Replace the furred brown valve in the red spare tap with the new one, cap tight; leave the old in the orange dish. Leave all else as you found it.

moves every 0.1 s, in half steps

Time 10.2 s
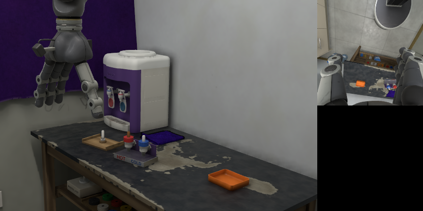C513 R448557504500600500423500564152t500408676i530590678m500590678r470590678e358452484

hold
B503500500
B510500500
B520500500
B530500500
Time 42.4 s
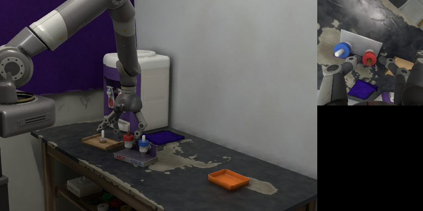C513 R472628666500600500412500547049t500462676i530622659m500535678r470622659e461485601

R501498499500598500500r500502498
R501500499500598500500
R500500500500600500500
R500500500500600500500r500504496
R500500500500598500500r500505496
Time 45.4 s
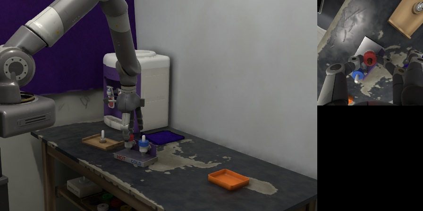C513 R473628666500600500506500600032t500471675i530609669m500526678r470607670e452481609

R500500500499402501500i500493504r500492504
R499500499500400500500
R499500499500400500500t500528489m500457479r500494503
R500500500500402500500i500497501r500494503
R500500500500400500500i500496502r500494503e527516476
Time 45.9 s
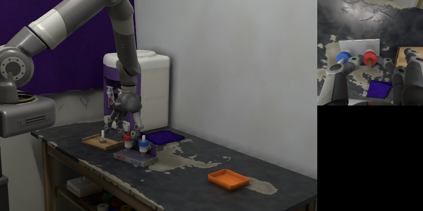C513 R473628666500600500421500561032t500471675i530601674m500526678r470597675e459484603

R500500500500400500500
R500500500500402500500i500496502
R500500500500400500500
R500500500500400500500
R500498500500400500500
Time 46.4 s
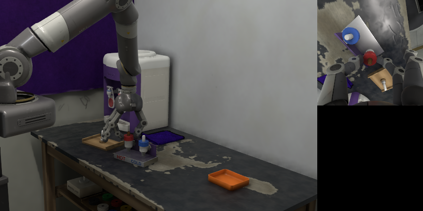C513 R473628666500600500405500469032t500471675i530596676m500526678r470595677e465488597

R500496500500404500500
R500494500500422500500i500498500e513510482
R500494500500444500500
R500498500500470500500
R500500500
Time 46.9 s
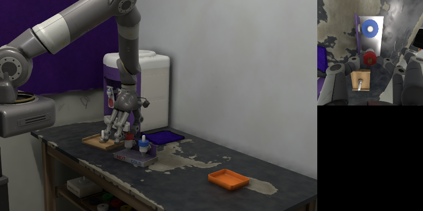C513 R473627666500600500435500424032t500471675i530594676m500526678r470595677e468491593

hold
hold
R500484500
R499468499
R494456500
R486454504
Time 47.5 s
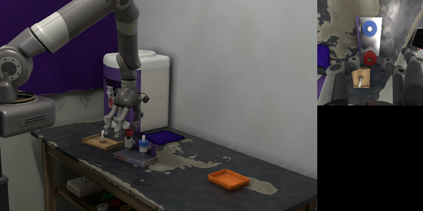C513 R472622666500600500435500424032t500471675i530594676m500526678r470595677e466487591

R457480515500504500500t500527489m500458479
R428514524500506500500
R423548525500506500500e497520551
R435572522500506500500e506538556
R457584512
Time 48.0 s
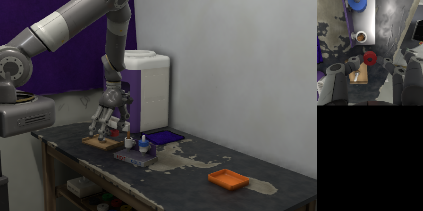C513 R457625671500600500432500427032t500471675i530594676m500526678r470595677e463489601

R472586507500502500500
R486574504
R494560500
R500542500
R500526500
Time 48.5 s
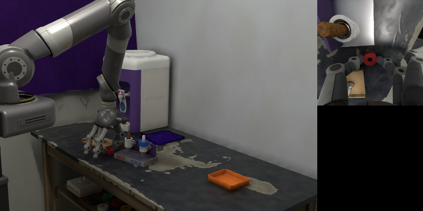C513 R452646673500600500430500428032t500471675i530594676m500526678r470594677e465500612

hold
R500502500
hold
hold
Rt500521492m500467486
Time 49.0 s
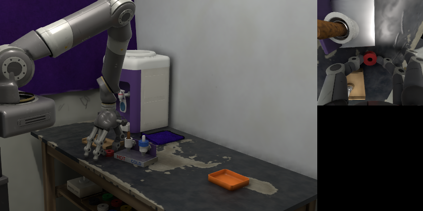C513 R452647673500600500430500428032t500471675i530594676m500526678r470594677e466501613

R500498500t500507498m500488497
R500496500t500499500m500501500
R500494500t500498500m500502500
R500484500t500497500m500502500
R501470499t500496500m500503500
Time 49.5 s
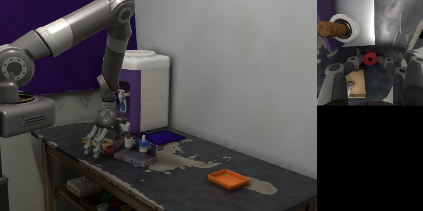C513 R452645673500600500431500428038t500468675i530594676m500530678r470594677e465500612

R506452497t500493500i500514493m500506499r500515492
R512436495t500495500i500520489r500517491
R531428490t500497501i500517490m500503500r500517490e500462449
R546428485i500515490r500516489
R557438482i500511492r500513490
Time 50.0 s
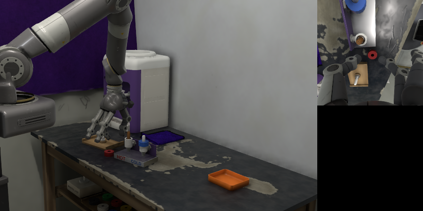C513 R460626670500600500431500428049t500462676i530617663m500535678r470617664e464489601

R560448481i500509493r500510492
R552460485i500506495
R542468487r500504496
R529478491r500502498
R519486493r500502498
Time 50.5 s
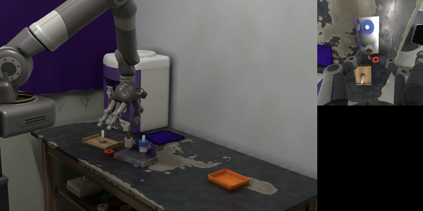C513 R472617666500600500431500428049t500462676i530624657m500535678r470622659e464485591

R510494498r500504497
R503498500
Rr500502498
hold
Rt500505500m500496500
R500510500t500506500m500495500
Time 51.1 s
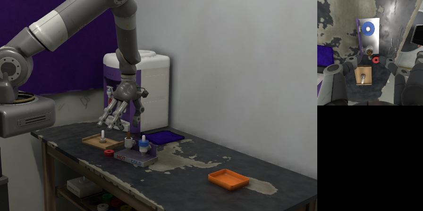C513 R472616666500600500430500428047t500463676i530625657m500534678r470625657e464484590

R500520500m500495500
R500524500t500506500m500495500
R500526500t500506500m500495500
R499526499t500506500m500495500
R500522500t500506500m500495500
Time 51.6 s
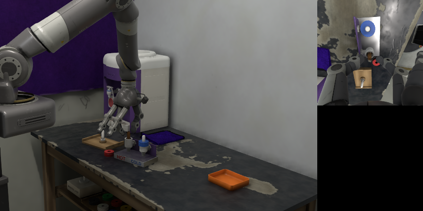C513 R472623666500600500431500428031t500472676i530625657m500526678r470625657e466488593

R501516499t500506500m500495500
R501510499t500506500m500495500
R500506500t500506500m500495500
Rt500506500m500495500
Rt500506500m500495500
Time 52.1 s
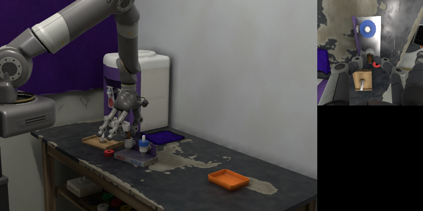C513 R473626666500600500430500428016t500480676i530625657m500519678r470625657e467490594

Rt500506500m500495500
Rt500506500m500495500
Rt500501499m500498499
Rt500505498i500497502m500492497r500497503
Rt500509496i500493506m500485494r500493506
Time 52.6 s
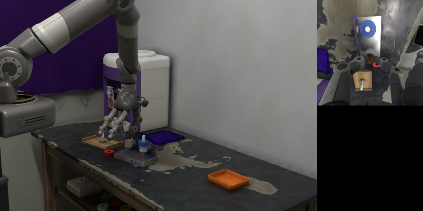C513 R473626666500600500430500428009t500484676i530624658m500516678r470625657e467489594

Rt500511495i500493506m500482492r500493506
Ri500492506r500492506
Rt500512495i500492506m500482492r500492506
Ri500492506r500492506
Ri500492505r500492505
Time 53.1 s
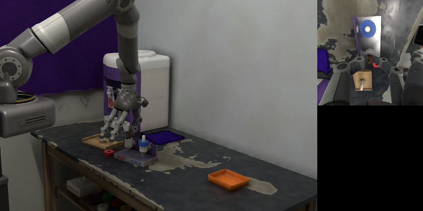C513 R473626666500600500431500428006t500485676i530612667m500515678r470613667e467490594

Ri500492505r500492505
R500496500i500492505r500492505
R500484500i500492505r500492505
R500472500
R499462499
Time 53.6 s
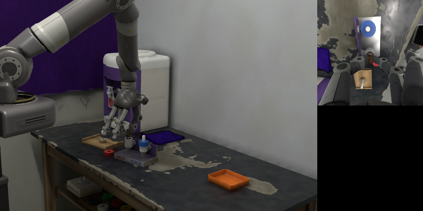C513 R473622666500600500431500428006t500485676i530601674m500515678r470601674e466488593

R501454499
R508446494500502500500e490476472
R521442486500506500500
R545454471499514501500
R569470457499522501500
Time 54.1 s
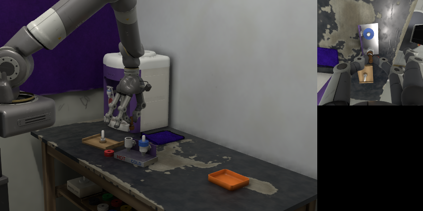C513 R478608663500600500427500432006t500485676i530599675m500515678r470600675e462481585

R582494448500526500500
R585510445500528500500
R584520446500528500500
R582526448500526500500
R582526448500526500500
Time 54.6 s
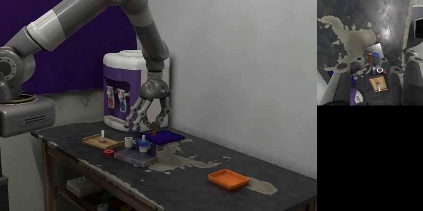C513 R501611648499600500412499453006t500485676i530599675m500515678r470600675e466484576

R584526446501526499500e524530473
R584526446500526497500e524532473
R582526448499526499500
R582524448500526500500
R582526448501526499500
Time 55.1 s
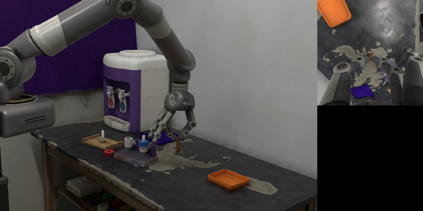C513 R522618634499600500403499475006t500485676i530599675m500514678r470600675e473493569

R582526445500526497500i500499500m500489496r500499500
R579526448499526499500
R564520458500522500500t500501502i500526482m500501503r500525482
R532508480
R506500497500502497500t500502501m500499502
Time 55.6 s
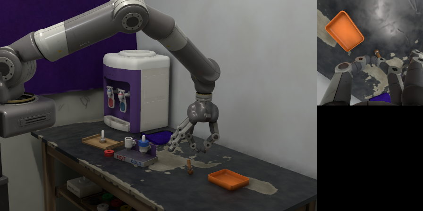C513 R542624621499600500400499497000t500488676i530618663m500509678r470617663e478502567

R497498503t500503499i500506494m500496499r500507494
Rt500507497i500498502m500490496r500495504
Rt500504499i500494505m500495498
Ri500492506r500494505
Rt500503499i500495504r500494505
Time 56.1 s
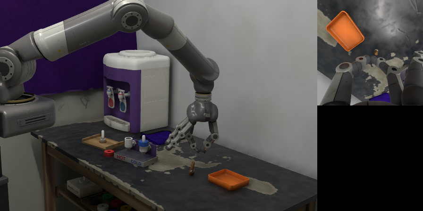C513 R542624621500600500400500497000t500489676i530617664m500509678r470618662e478502567

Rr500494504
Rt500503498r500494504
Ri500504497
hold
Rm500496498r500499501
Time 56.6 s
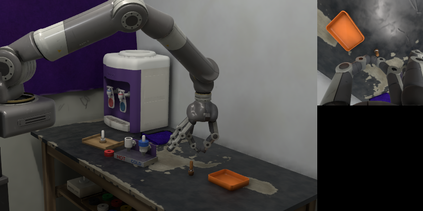C513 R542624621500600500400500497000t500489676i530615666m500509678r470611667e478502567

hold
Rt500503499i500501499
R497502500t500501499i500501499m500498499r500501500
R492508503t500493500i500505496m500506500r500506496
R485512505t500484500i500505496m500516500r500511491
R476512508t500481500m500519501r500512490
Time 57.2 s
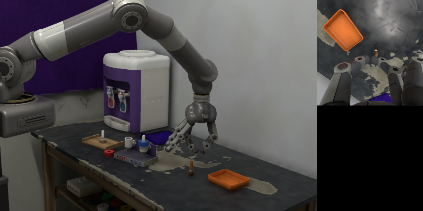C513 R540626622500600500400500497006t500484676i530618663m500514678r470616664e478502567

R474512508i500505495
R475514510t500492500i500506495
R479516508
R488516505
R493514502i500501499m500499499
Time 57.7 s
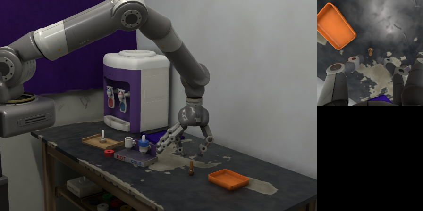C513 R534629624500600500400500497035t500470676i530624657m500528679r470624657e478501568

R497510500
R500508500
R500506500t500501500
hold
R500500500
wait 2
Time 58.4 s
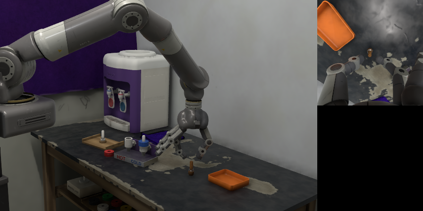C513 R534632624500600500400500497033t500470676i530625657m500527678r470624657e478502568

R500510500t500505500m500496500
R500518500
R500522500t500505500m500496500
R499524499t500505500m500496500
R499524499t500505500m500496500
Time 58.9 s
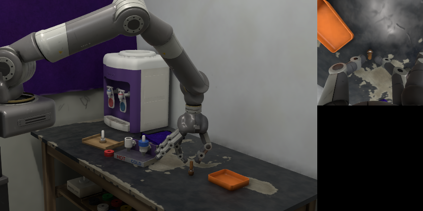C513 R534636624500600500400500497023t500476676i530625657m500523678r470624657e480505569

R500520500t500505500m500496500
R500516500t500505500m500496500
R500510500t500505500m500496500
R500504500t500505500m500496500
Rt500505500m500496500
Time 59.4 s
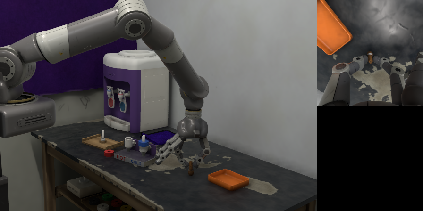C513 R534640624500600500400500497012t500482676i530625657m500517678r470624657e481507570

Rt500502500m500499500
Rt500503499i500498502m500494498r500499501
Rt500507497i500493506m500487495r500494505
Rt500511495m500482492r500493506
Ri500493506m500484493r500492506
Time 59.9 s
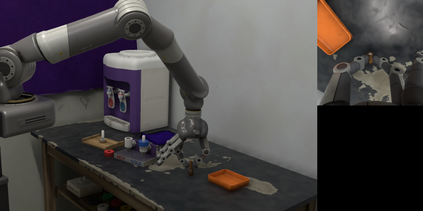C513 R534640624500600500400500497007t500485676i530620661m500515678r470620661e481507570

Rt500511495i500492506m500483493r500492506
R500498500i500492506r500492506
R501486499i500492506r500492505
R506472497500502500500i500492505r500492505
R523466486500506500500r500492505
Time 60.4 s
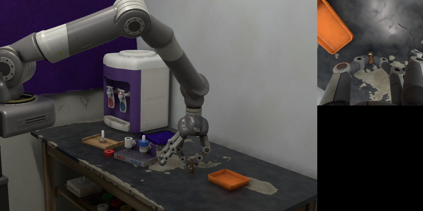C513 R535637623500600500400500498006t500485675i530609669m500515677r470608669e480506569

R545466474500510500500i500497502r500492505
R566474463500516500500i500496502r500492505
R577486456500518500500i500496502r500492504
R574494457500518500500i500497501
R569498460500516500500i500497501
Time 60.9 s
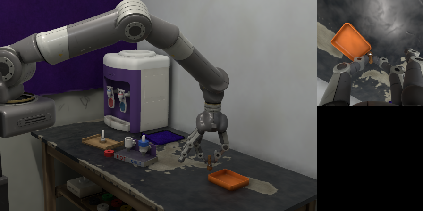C513 R552631613500600500401500512006t500485675i530602673m500515677r470597675e482510567

R556500467500514500500i500496502r500498501e514540496
R547500475500512500500i500495502
R534498480499508499500i500495502
R522498488499504499500
R510500495
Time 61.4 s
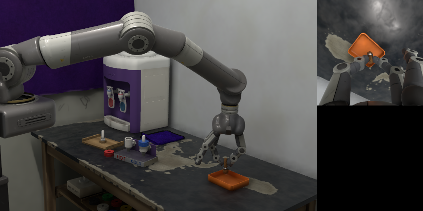C513 R564631607499600500402499522006t500485675i530596676m500515677r470595676e484519567

hold
hold
hold
R500508500
R500516500
